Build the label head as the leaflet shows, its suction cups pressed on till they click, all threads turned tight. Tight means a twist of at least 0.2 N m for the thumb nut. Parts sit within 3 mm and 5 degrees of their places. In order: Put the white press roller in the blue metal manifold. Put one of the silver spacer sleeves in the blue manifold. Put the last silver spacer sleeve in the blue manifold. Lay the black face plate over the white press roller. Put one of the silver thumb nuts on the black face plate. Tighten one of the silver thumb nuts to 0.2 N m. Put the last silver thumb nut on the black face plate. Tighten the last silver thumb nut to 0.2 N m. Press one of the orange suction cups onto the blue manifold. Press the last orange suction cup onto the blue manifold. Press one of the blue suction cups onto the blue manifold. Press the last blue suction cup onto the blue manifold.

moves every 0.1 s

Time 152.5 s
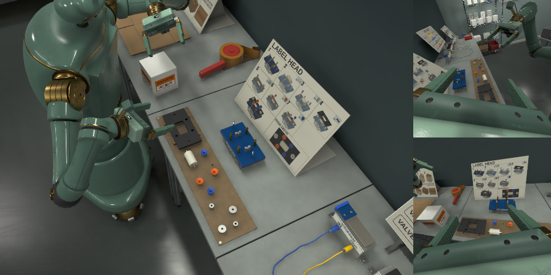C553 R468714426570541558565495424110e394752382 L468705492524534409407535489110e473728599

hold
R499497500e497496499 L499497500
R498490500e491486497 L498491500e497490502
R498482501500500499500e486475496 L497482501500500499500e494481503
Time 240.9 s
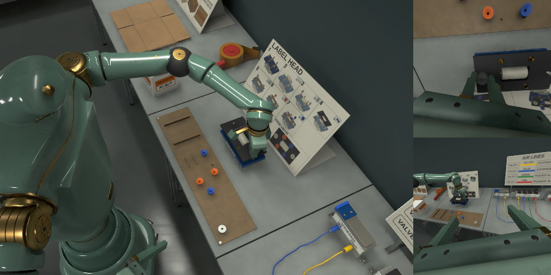C553 R492686307566541563570495429110e407713254 L541763425500600500488500599025e481691463

L500499499500500500510
L500499499500500500509
hold
hold
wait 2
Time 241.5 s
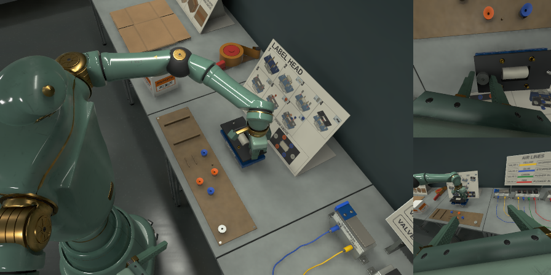C553 R492686307566541563570495429110e407713254 L541762425500600500488500599034e481691462

L500500500500496499500
L500500500500481500500
L500499501499464500500
L499499501499455500500
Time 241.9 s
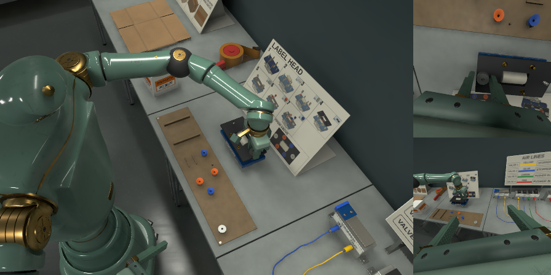C553 R492686307566541563570495429110e407713254 L541762425500600500463500593034e481692463

L499500501500453500500
L499500500500453500500
L499500499500453500500
L500500500499453500500e499507502
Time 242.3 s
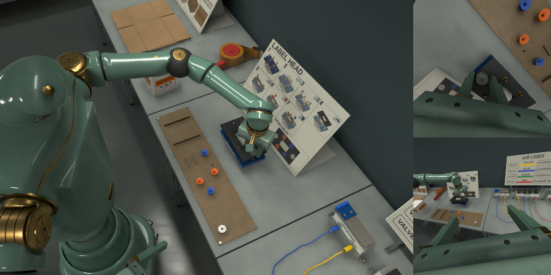C553 R492686307566541563570495429110e407713254 L541763425500600500413500549034e481692463

L500500501499453500500
L500499501499453500500
L499499500500457500500
L499499500500473500500
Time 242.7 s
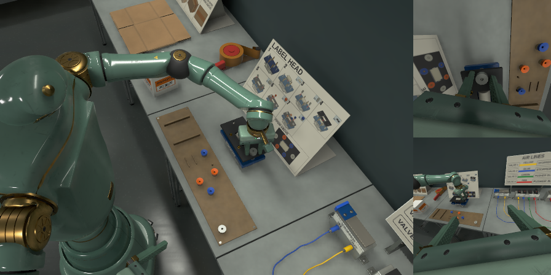C553 R492686307566541563570495429110e407713254 L541762425500600500401500485034e481695464

L499500500500489500500
L500500500
hold
hold
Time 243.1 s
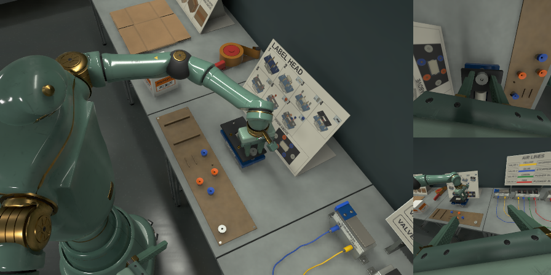C553 R492686307566541563570495429110e407713254 L541763425500600500403500475034e481695463

L499499500500501500466
hold
hold
hold
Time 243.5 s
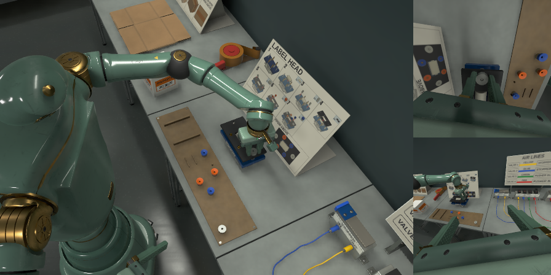C553 R492686307566541563570495429110e407713254 L541763425500600500403500476026e481695464

L499499500500503500500
L499499500500521500500
L499499500500537500500
L499499500500530500500
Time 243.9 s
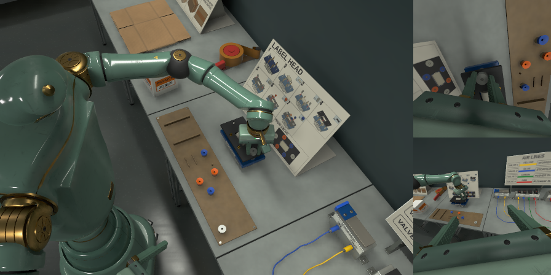C553 R492686307566541563570495429110e407713254 L541763425500600500401500511025e481694463

L499500500500512500500
hold
hold
L499500500500522500500
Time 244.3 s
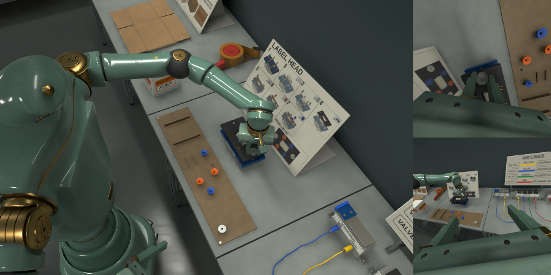C553 R492686307566541563570495429110e407713254 L541763425500600500401500515025e481694463

L499500500501540500500
L500499500501532500500
L500499500500513500500
hold
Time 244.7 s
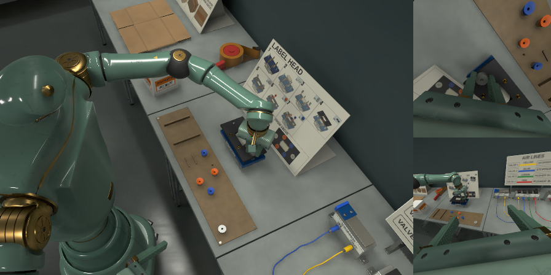C553 R492686307566541563570495429110e407713254 L541763425499600500413499550026e481693463

hold
L500499500500500499519
hold
hold
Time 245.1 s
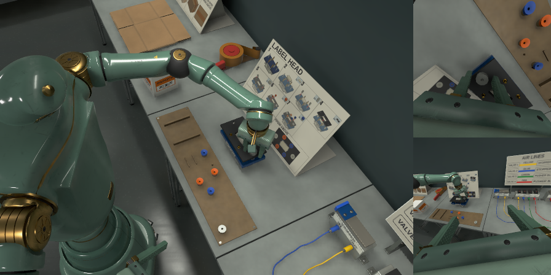C553 R492686307566541563570495429110e407713254 L541762425500600500413500550045e481693463

hold
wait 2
L500500501500478500500
L500500501500456500500
L499500500499446500500
